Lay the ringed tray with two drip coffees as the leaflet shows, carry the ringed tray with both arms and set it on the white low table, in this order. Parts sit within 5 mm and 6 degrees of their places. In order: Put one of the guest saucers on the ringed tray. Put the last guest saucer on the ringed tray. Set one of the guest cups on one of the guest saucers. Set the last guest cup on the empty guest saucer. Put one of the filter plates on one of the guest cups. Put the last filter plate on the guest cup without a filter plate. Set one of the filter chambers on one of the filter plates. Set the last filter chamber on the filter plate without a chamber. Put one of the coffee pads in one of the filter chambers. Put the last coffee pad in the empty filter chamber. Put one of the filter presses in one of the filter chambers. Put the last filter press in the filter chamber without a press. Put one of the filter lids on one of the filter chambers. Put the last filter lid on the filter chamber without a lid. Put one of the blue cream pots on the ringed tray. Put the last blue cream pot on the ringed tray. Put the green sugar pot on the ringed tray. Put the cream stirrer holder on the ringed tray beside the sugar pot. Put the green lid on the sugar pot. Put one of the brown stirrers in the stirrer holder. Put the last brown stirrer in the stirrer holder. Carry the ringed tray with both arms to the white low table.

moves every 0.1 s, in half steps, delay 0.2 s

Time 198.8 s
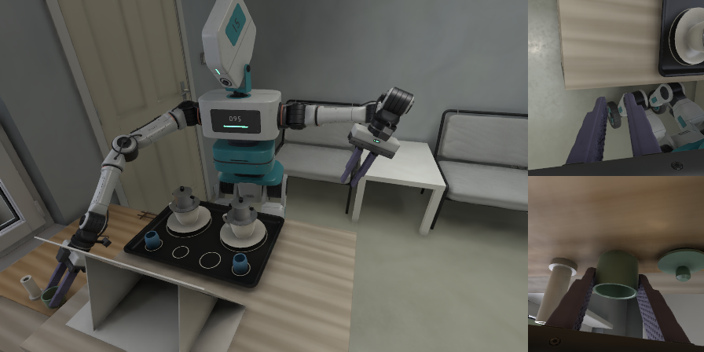C530 R327686387454571446576500435053e365601488 L564609433467594506407466516024e604575495

R528430519500484500500
R555434534500470500500
R569434544500462500500e435438574
R576432548500458500500e445446580
R578434549501458497500e454460579
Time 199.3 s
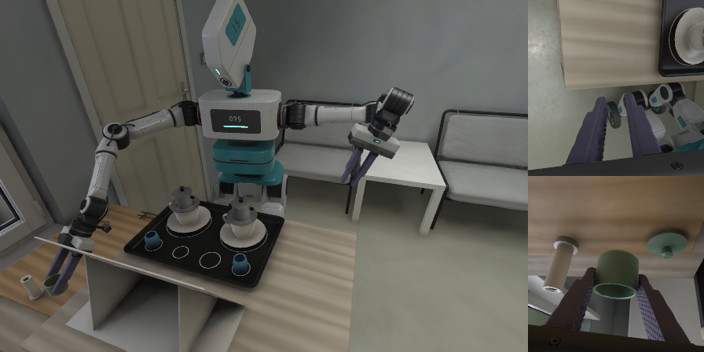C530 R335670392463570439586500448053e351586501 L564609432467594506407466516024e604575495

R578434551501458497500e459478581
R578432551502456499500
R577430550500456500500
R578434549500458500500
R579434550500458500500
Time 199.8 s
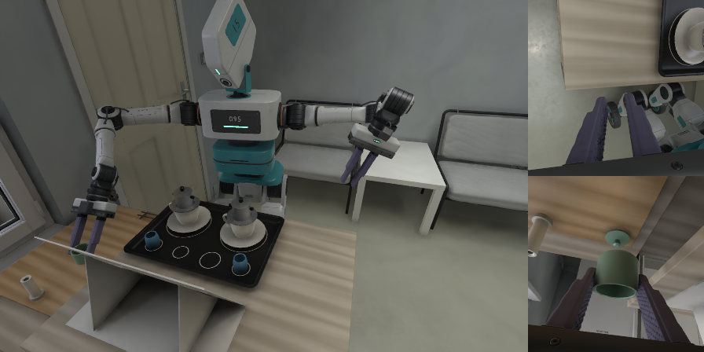C530 R356651406490570430599500486053e341578523 L564609433467594506407466516024e604575495

R579440546502456499500
R583448540502456499500
R589460527500458500500
R591472517500458500500e502486492
R596486505500456500500
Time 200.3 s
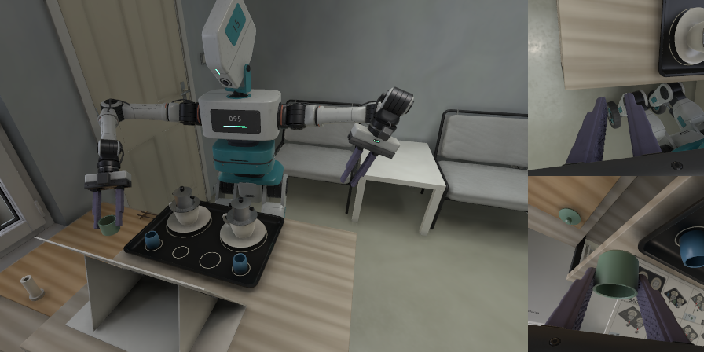C530 R378635419518571432597500525053e338577534 L564609433467594506407466516024e604575495

R597500495500458500500
R601512484501458497500
R603520476499458498500
R606526473500458500500
R606528473500460500500e541512412
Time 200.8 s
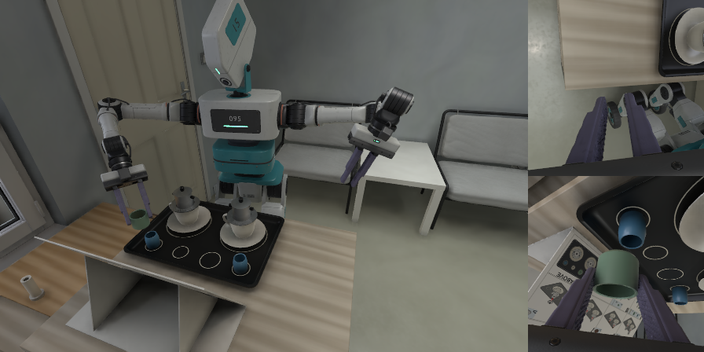C530 R405634418544571445579500562053e343575519 L564609433467594506407466516024e604575495

R604530474498460501500e547522414
R603528472497458499500e554534414
R601528473499458498500e564534416
R597528473500462500500e571538421
R562518485498476501500e549526451
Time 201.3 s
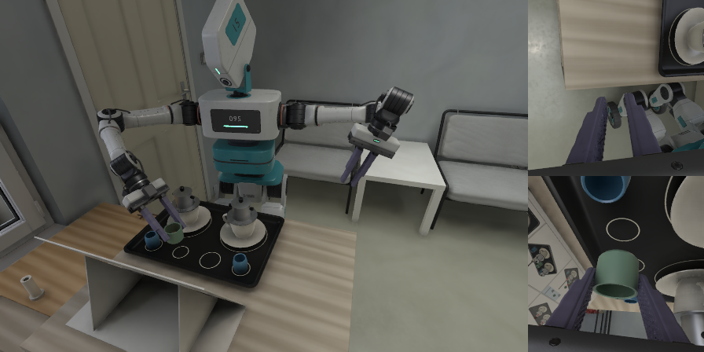C530 R435643410562571466548500588053e357582494 L564609433467594506407467516024e604575495

R520506496
hold
hold
hold
R500498500
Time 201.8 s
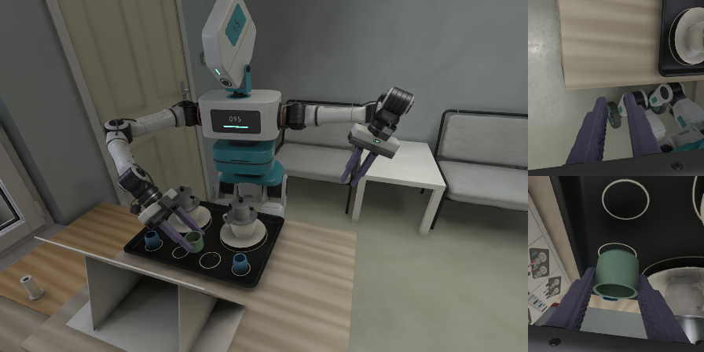C530 R446646407566571475535500594053e363585488 L564609433467594506407466516024e604575495

hold
hold
hold
R521510493
R542520484
R550526482
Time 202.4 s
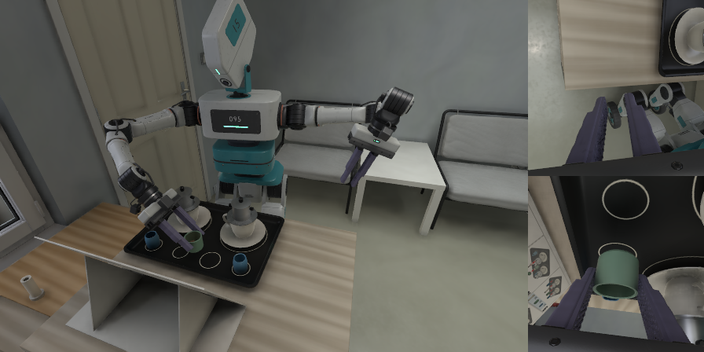C530 R446646407566571475535500594053e365585487 L564609433467594506407466516024e604575495

R543524483
R530526488
R516524491
R505518497
R500512500
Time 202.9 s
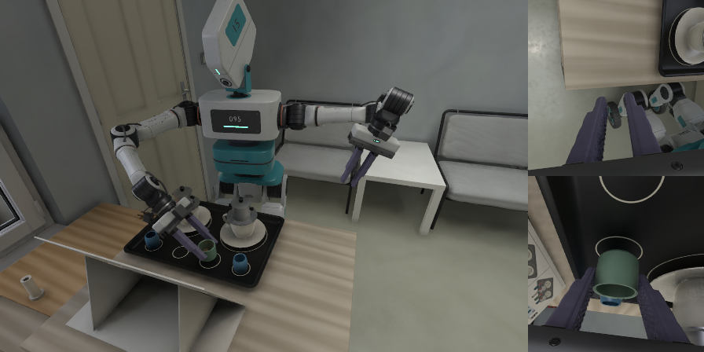C530 R457653403566571475535500594053e372589481 L564609432467594506407466516024e604575495

hold
hold
hold
R500500500500500500514
R500500500500500500513
hold
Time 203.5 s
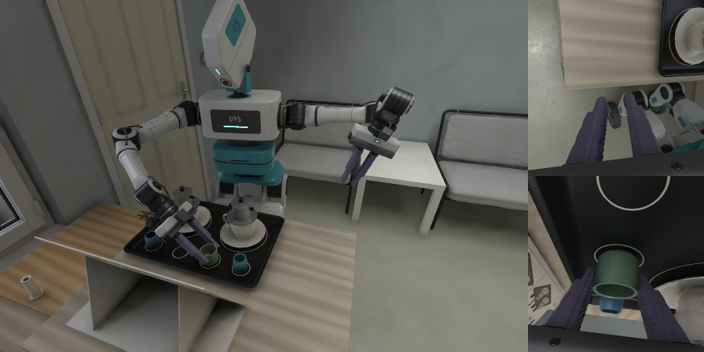C530 R457655403566571475535500594053e373590481 L564609432467594506407466516024e604575495

hold
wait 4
R500502500
hold
hold
hold
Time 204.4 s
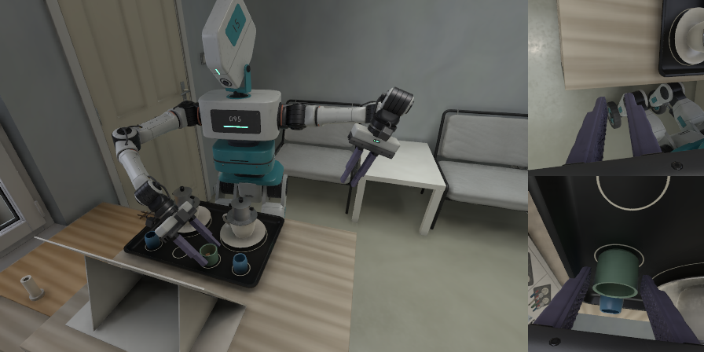C530 R457655403566571475535500594066e373590481 L564609433467594506407466516024e604575495

R500466500
R498430501
R492414502500502500500
R481422503502506499500
R445452507502518499500e457460534
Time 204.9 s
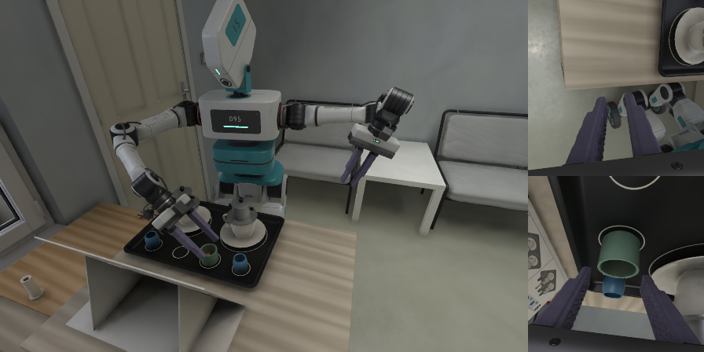C530 R457643403566571475536500593066e371584482 L564609433467594506407466516024e604575495

R411484512500530500482e436462557
R392498515500536500500
R390500516502536499500
R390500516502536499500
R390502516500536500500
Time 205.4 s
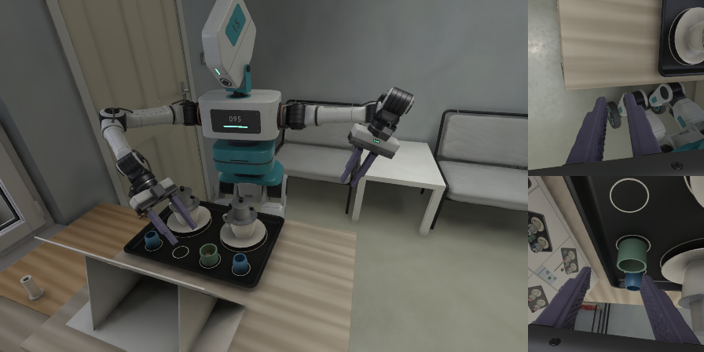C530 R433637406557570458560500580055e355575497 L564609433467594506407466516024e604575495

R390502516501536502500
R389502517501538502500e467482565
R389502514501538502500e472486563
R390506511500536500500e476502556
R390512507502536499500e477518551
